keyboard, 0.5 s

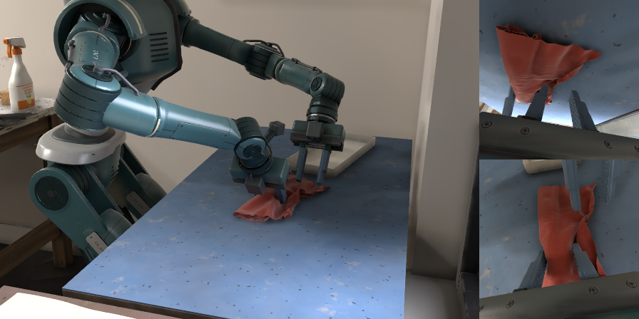R 69 456 1124, 26 77 58, 92 -1 -40, 43. L 156 431 1165, -21 82 -53, 93 0 -37, 35. Base. Camera 475, 0 32 95, 100 -1 0

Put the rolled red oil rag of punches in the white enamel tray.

R> x8 L> a64 r11 w3 i8 l3 z21
